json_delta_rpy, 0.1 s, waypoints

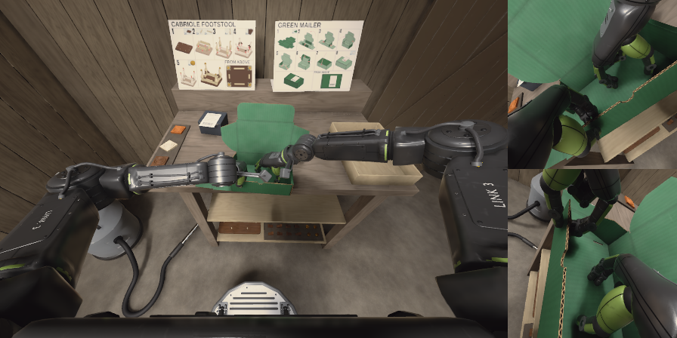R 521 -57 877, 1 0 -100, 51 86 0, 55, tips 14 12 124, 24 82 125, 7 81 125, -10 41 66, -21 39 60. L 463 47 912, 1 1 -100, -99 12 -1, 2, tips 16 -42 121, 24 -60 124, 6 -58 122, -10 -41 57, -22 -41 52. Base. Head 0 49. Camera 100 1 1409, 66 0 -75, 0 -100 0

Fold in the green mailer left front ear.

{"right": {"position": {"x": -2.5, "y": -1.8, "z": -9.9}, "rotation": {"roll": 0.2, "pitch": 0.2, "yaw": 0.1}, "grip": 0.60, "thumb": {"thumb_x": 3.3, "thumb_y": -1.5, "thumb_z": 0.9}, "index": {"index_x": -0.1, "index_y": 0.2, "index_z": 0.2}, "middle": {"middle_x": -0.9, "middle_y": 1.0, "middle_z": 0.3}, "ring": {"ring_x": -0.1, "ring_y": 0.7, "ring_z": -0.8}, "little": {"little_x": 0.2, "little_y": 0.0, "little_z": 0.1}}, "left": {"position": {"x": -3.8, "y": -0.7, "z": -1.0}, "rotation": {"roll": -0.1, "pitch": 0.3, "yaw": -0.3}, "grip": 0.00, "thumb": {"thumb_x": 3.7, "thumb_y": -29.0, "thumb_z": -16.1}, "index": {"index_x": -3.6, "index_y": 19.3, "index_z": -7.8}, "middle": {"middle_x": -1.3, "middle_y": 15.3, "middle_z": -7.5}, "ring": {"ring_x": 0.0, "ring_y": -0.6, "ring_z": -0.6}, "little": {"little_x": 0.3, "little_y": -0.1, "little_z": -0.1}}, "base": {"forward": -0.1, "left": -0.1, "turn_left": 0.0}, "head": {"pan": 0.3, "tilt": -0.7}}
